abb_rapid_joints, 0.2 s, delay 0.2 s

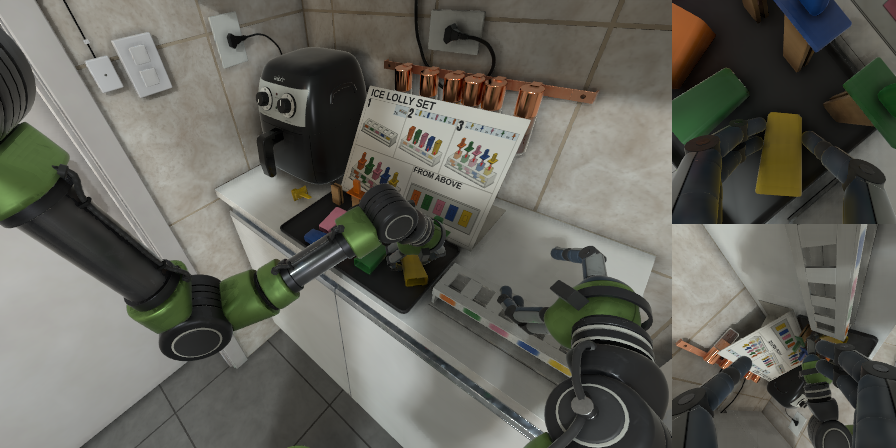R joints -2 -4 119 -129 35 -9, 588 -64 1105, 51 69 -51, -77 10 -63, 69, tips 0 -44 145, 12 42 146, -12 42 146. L joints -12 5 105 -3 -67 154, 578 164 945, 17 30 -94, 86 -51 0, 39, tips 0 28 145, 12 -28 147, -12 -30 147. Torso joints 698. Base. Camera 218 -169 1489, 36 66 -66, 83 -54 -9
T_ROB_R: MoveAbsJ [-1.5,-3.8,118.9,-129.4,35.0,-8.9], vmax, fine, tool0;
T_ROB_R: g_MoveTo 69.3;
T_ROB_R: Set_thumb [0.0,-44.0,145.2];
T_ROB_R: Set_index [11.5,42.4,146.5];
T_ROB_R: Set_middle [-11.5,42.4,146.5];
T_ROB_L: MoveAbsJ [-12.4,5.4,105.1,-3.0,-66.8,154.3], vmax, fine, tool0;
T_ROB_L: g_MoveTo 39.4;
T_ROB_L: Set_thumb [0.0,27.8,145.4];
T_ROB_L: Set_index [11.5,-27.5,146.7];
T_ROB_L: Set_middle [-11.5,-29.9,146.5];
Set_torso [698.2];
Set_base [0.0,0.0,0.0];

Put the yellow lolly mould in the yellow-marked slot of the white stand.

T_ROB_R: MoveAbsJ [-1.5,-3.7,118.9,-129.4,35.1,-8.9], vmax, fine, tool0;
T_ROB_R: Set_thumb [0.0,-44.3,145.2];
T_ROB_R: Set_index [11.5,42.5,146.7];
T_ROB_R: Set_middle [-11.5,42.5,146.7];
T_ROB_L: MoveAbsJ [-12.4,5.7,106.2,-2.9,-68.0,154.2], vmax, fine, tool0;
T_ROB_L: g_MoveTo 20.8;
T_ROB_L: Set_thumb [0.0,17.2,143.2];
T_ROB_L: Set_index [11.5,-18.7,145.0];
T_ROB_L: Set_middle [-11.5,-22.6,145.6];
